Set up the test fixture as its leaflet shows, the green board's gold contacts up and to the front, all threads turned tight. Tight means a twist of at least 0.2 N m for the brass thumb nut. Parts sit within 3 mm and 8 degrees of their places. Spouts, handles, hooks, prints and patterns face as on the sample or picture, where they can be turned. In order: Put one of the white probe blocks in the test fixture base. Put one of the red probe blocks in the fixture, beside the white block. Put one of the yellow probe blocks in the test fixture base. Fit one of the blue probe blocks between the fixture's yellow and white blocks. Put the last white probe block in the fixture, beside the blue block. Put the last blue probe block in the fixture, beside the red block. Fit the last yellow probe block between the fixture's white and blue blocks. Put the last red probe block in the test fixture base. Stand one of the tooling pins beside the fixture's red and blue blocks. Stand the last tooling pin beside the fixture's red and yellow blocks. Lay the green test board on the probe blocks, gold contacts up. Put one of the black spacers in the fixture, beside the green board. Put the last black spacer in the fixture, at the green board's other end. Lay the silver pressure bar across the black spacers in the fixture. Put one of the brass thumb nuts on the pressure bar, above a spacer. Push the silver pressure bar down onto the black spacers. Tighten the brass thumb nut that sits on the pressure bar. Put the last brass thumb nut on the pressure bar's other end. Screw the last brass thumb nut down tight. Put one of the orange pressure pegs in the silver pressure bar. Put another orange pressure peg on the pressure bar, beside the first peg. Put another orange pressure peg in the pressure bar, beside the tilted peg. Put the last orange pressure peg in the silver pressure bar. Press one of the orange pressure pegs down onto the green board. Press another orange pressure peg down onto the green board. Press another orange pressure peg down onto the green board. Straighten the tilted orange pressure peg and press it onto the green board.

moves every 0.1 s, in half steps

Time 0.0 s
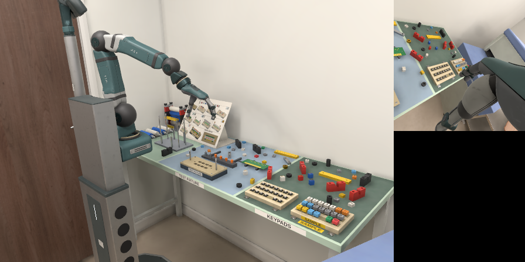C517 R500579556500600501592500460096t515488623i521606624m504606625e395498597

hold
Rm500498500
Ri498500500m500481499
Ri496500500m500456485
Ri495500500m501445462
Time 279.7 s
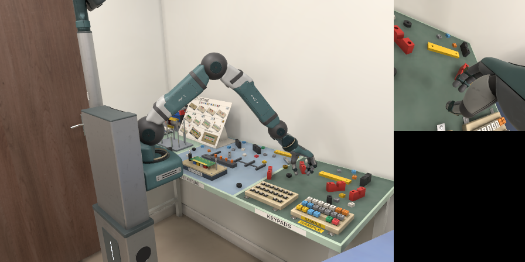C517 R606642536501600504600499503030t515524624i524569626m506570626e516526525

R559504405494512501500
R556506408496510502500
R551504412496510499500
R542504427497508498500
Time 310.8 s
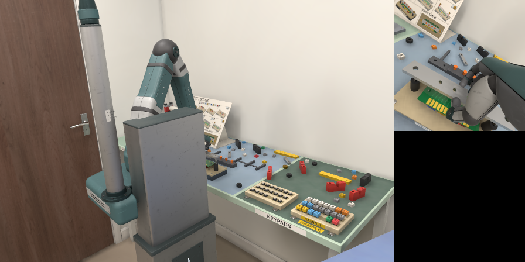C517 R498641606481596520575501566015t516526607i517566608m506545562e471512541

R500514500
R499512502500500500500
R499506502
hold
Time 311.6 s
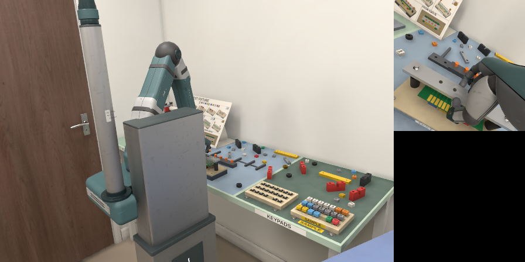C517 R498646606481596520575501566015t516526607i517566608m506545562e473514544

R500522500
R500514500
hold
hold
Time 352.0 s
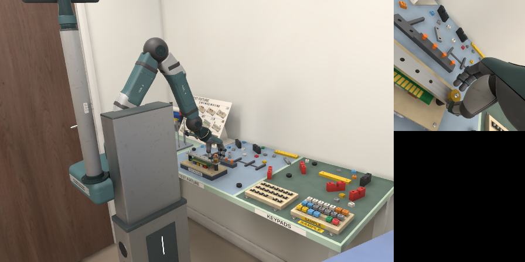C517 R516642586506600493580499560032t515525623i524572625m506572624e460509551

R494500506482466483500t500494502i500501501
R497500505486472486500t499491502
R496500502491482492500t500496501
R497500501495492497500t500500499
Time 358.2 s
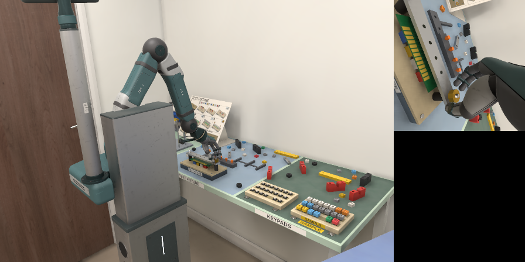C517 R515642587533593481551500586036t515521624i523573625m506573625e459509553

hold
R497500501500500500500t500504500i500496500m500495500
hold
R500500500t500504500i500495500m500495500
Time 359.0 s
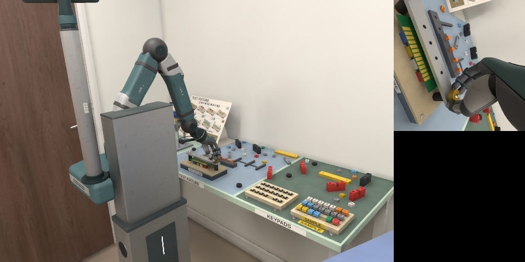C517 R515642587532593481551500586022t515527624i523564625m506563626e459509553

R500500500502502501500t500499500i500495500m500499500
R503500499506512509500t501506499i500497499m500496498
R504498498512524518500t502523493i499490496m499489495
R504498498516532520500t504536485i497483493m499482491
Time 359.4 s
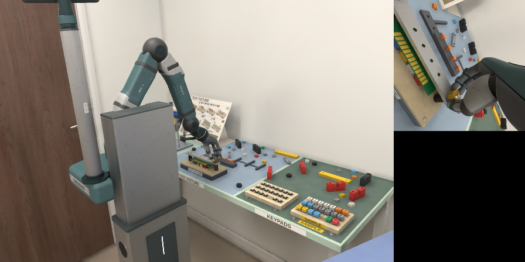C517 R515642587522596483561500579018t515529624i524563625m506562625e459509552

R504498498516532520500t505539482i497481492m499481490
R504498498517532518500i497480492m498479490
R504498498518534517500t506538481i498484493m497478489
R504498498519534515500i497485494
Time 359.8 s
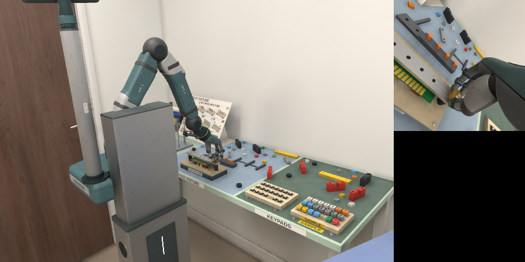C517 R515642587506599492578500562014t514531624i524558624m504562625e459509551

R505498496518534512500
R504498498518534512500
R502498497519534511500
R503498495521534509500
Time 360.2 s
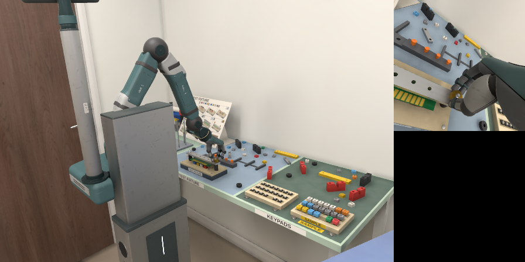C517 R515642587498600504590500544015t513530624i522558624m505562625e460509551

R503500495521534509500
R502500494522532507500
R501500496522530507500
R501500496514520504500
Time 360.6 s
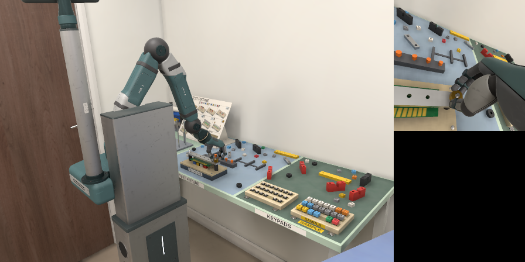C517 R515642587496597522598500521015t511531623i523558624m505562625e461509550

R501500498506508502500
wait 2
Rt505521493i499492497m501488495
Rt499500500i500499500m500499500
Rt500498500i500502500m500502500
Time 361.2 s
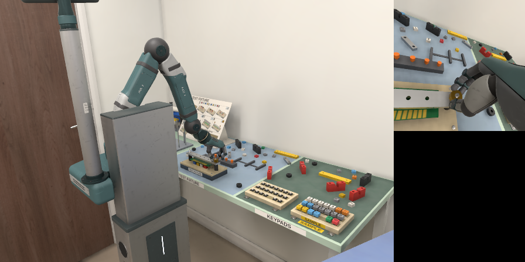C517 R516642586496597523598500519017t511528624i524559625m505563625e461510550

R500500500497498501500t500497500i500504500m499504500
R499500502489486498500t502491500i500511500m500510500
R499500502480472494500t503491500i500513500m501511500
R498500503474464492500t503495500m501505500
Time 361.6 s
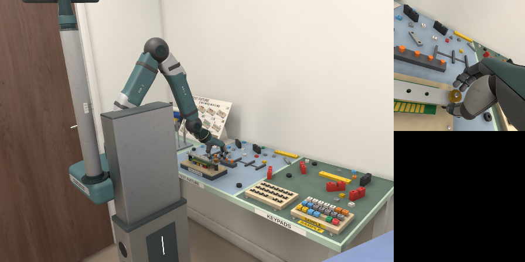C517 R516642586496599512595500532037t513520624i524571625m505573625e461509550

R498500506475462491500i500503500m501501500
R498500506476462489500t502501500
R497500505477462487500m501499500
R495500504478462486500
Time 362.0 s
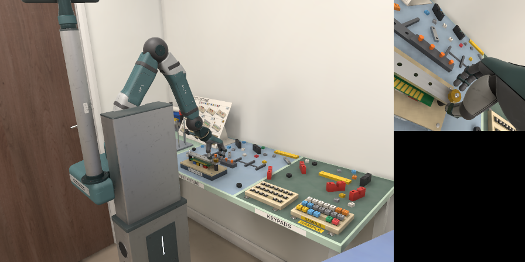C517 R516642586504600495582500558037t515521624i524572625m506573625e460509551

R495500504479462484500
R494500506481462482500
R495500504482466483500
R496500502489478488500
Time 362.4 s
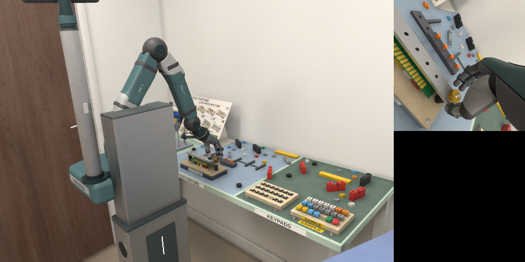C517 R515642587519597484564500577036t515521624i524572625m506572625e459509552

R499500502496492495500
hold
hold
Rt500504500i500497500m500496500
hold
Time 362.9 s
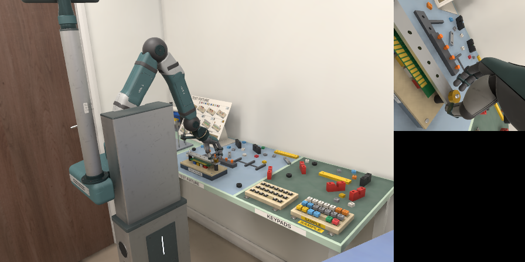C517 R515642587520597484563500578036t515521624i524572625m506572625e459509552

Ri500497500m500496500
Rt500503500i500497500m500496500
Rm500496500
Rt500503500i500497500m500496500
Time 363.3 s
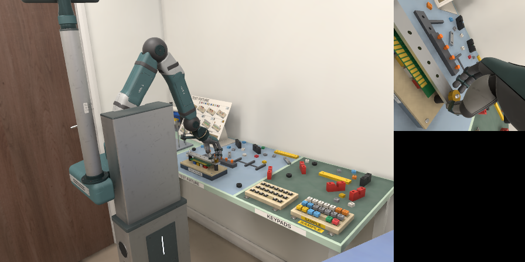C517 R515642587520597484563500578026t515525624i524568625m506566625e459509552

Rt500503500i500497500m500496500
R500500500502502501500t500498500m500496500
R501500498507514507500i500497500m500501500
R504500498513526513500i500497501m500501500
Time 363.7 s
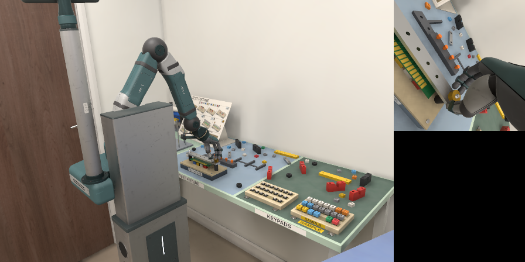C517 R515642587518597485566500575024t515525624i524564625m506563625e459509552

R504500498516532516500i500497501
R504498498518532517500i500496500
R504498498517532514500i500494500
R502498497518532512500i500494500
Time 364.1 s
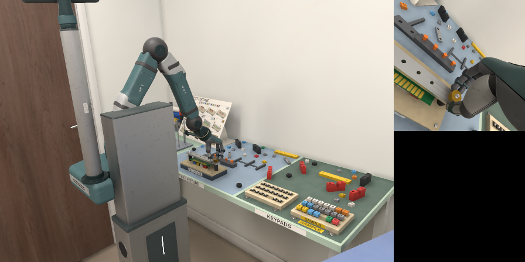C517 R515642587504600495582500557023t515524624i524560626m506564625e460509551

R502500497519534511500t500501500i500499499
R502500494519534511500t501516497i498493497m500492497
R502500494521532509500t503531489i497486493m499485493
R501500496522532507500t504538483i496481491m499481490
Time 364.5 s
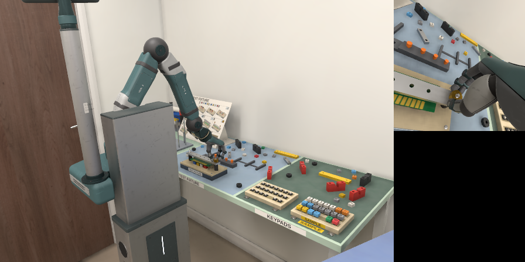C517 R515642587496599510593500536015t515530623i524558625m507563625e460509550

R502498494523532506500t505535484
R502498494524532507500t506536483i497481491m498479490
R501500491526532505500t508536483i498480491
R501500491525530502500i498481492
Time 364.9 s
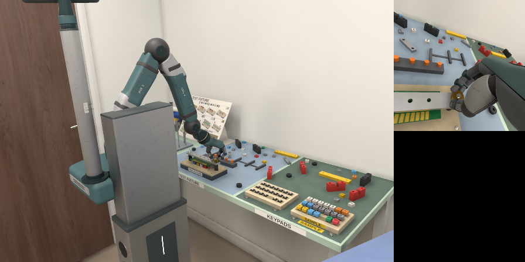C517 R515642587496596528599500513014t511530623i524555624m507564625e462510550

R500500493516518501500t511536483i496484493m498478489
Rt511536482i495491495m499477488
Rt510536482i498500500m501476487
R503504492499502502500i499497499m507477489
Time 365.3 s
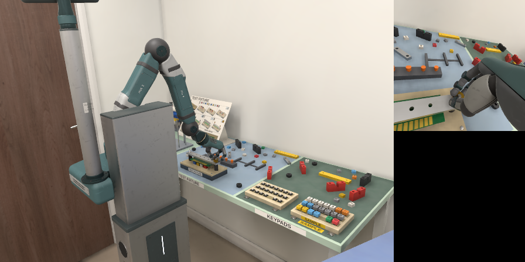C517 R515641588499593535600499505002t517538621i521547621m501563625e462510550

R501506491t503529485i498489495m504477490
Rt502529485i498488495m500476489
R500506493t501523490i498491496m501482492
Rt499509497i499497499m495493497
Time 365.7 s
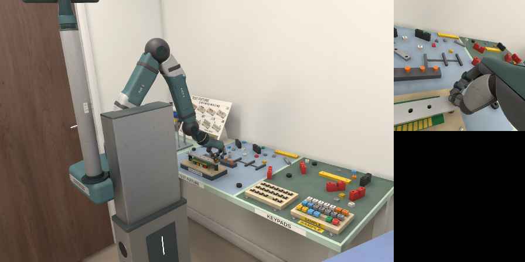C517 R516641587499593536600500504001t518538621i521547622m509562626e462510550

Rt500499500i501502500m494501500
Rt500497499i500504499m496504499
Rt499495500i500505500m498505500
Rt497485502i502518502m500512499
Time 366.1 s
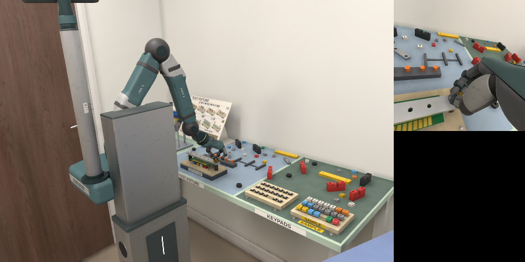C517 R516641587499593536600500504006t519537621i523550621m503566625e462510550

Rt496481503i502522503m502509500
Rt495482503i502528504m503503500
Rt498494501i499523503
Rt499501501i499505501
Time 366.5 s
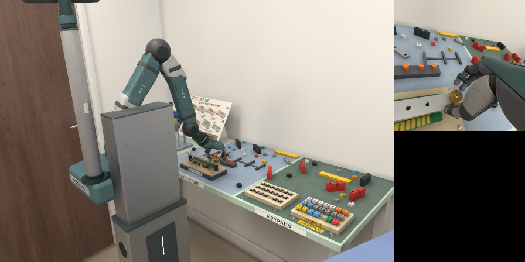C517 R516642586498594535600500504041t515518624i525574625m505574625e462510550

Rt500504500i500496500
Ri500493500
R500500500497496501500i500496500
R501500503482480498500
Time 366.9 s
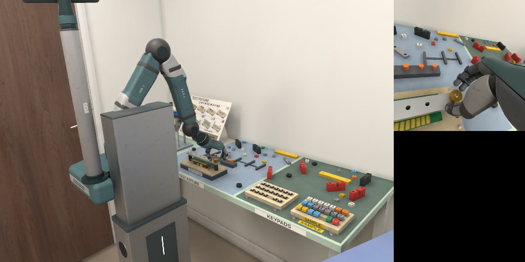C517 R516642586498594534600500505036t515521624i524573625m506572625e462510550

R501498506467460495500
R500498507461450491500
R498500506462446489500
R496500507464446486500
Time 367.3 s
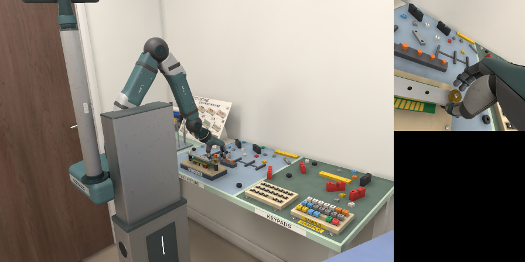C517 R516642586497600508592500538036t515521624i524572625m506572625e460509550

R494500508467446481500
R493502507469446477500
R492502504471446476500
R492502504471446471500
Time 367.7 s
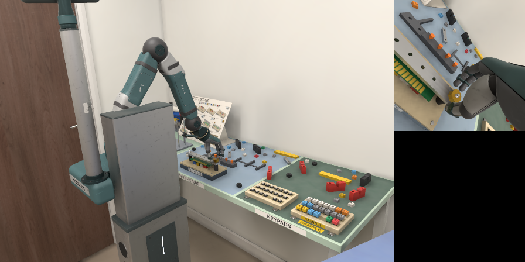C517 R515642587514598487570500571036t515521624i524572625m506572625e459509552

R492502504475450469500
R494502501484470480500
hold
R499500502498498499500
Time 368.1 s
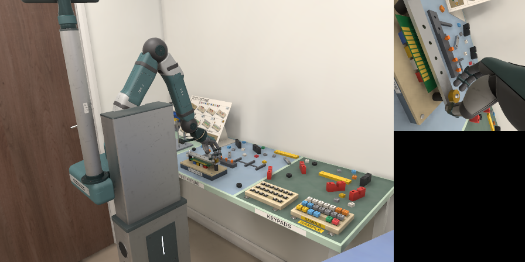C517 R515642587532593481551500586036t515521624i524572625m506572625e459509553

hold
hold
Rt500504500i500496500m501495500
hold
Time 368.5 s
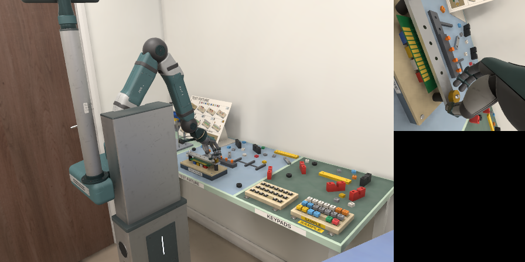C517 R515642587532593481551500586032t515523624i524570625m506570625e459509553

Rt500504500i500496500m500495500
Rt500504500i500496500m500495500
Ri500496500m500495500
Rt500504500i500496500m500495500
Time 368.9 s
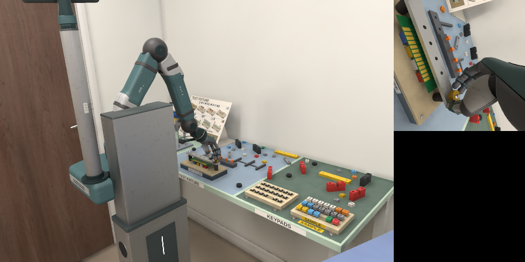C517 R515642587532593481551500586023t515526624i524566625m507564626e459509553

Rt500499500i500495500m500494500
R500500500502502501500i500495500m500499500
R501500498506514509500t501508498i500497499m500496498
R504500498512524518500t502525492i499491496m499490494
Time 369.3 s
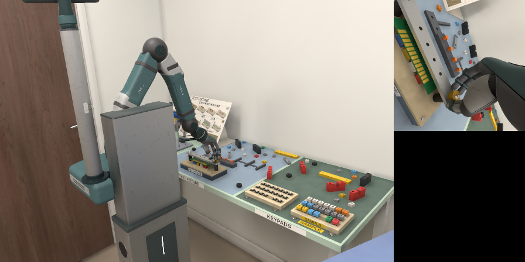C517 R515642587527595482556500583020t515528624i524563626m507562625e459509553

R504500498516530520500t504537485i497483493m499482491
R504498498516532520500t505539482i497480492m498480490
R504498498517534518500
R507498497518534517500t507539481i498487494m499478489
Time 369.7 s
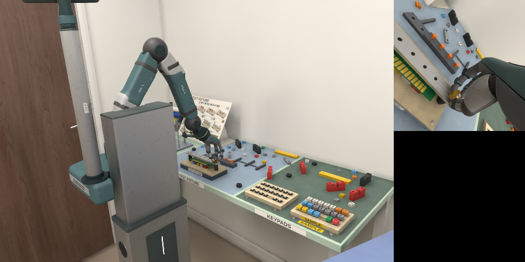C517 R515642587512599488572500569012t512531623i524557623m500560624e459509552

R507496497519534515500m505481490
R506498499518534512500
R503498499519532511500t509538481i496486494
R504498498519534511500
